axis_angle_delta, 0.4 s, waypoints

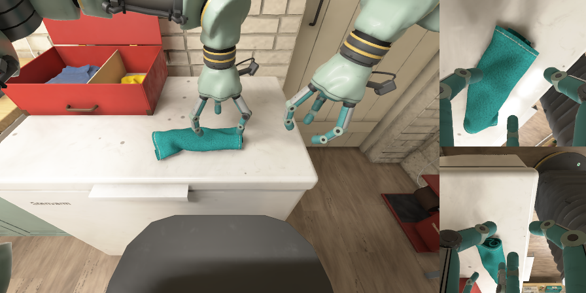R 408 -187 125, 0 21 -98, -87 49 11, 50, tips 0 -33 147, 29 17 147, -29 17 147. L 459 0 92, 0 1 -100, -44 -90 0, 91, tips 0 54 147, 45 -26 147, -47 -27 147. Base. Head 0 48. Camera 104 -2 401, 67 0 -75, 0 -100 0

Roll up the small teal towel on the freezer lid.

right position: 0.0 0.0 0.0; gripper: 5.1; thumb: 0.0 0.0 0.0; index: 0.0 0.0 0.0; middle: 0.0 0.0 0.0
left position: -0.3 -1.2 -1.2; rotation: -0.18 -0.21 -0.96 1.4; gripper: 7.7; thumb: 0.0 -1.0 0.0; index: -0.6 0.4 0.0; middle: 0.6 0.4 0.0
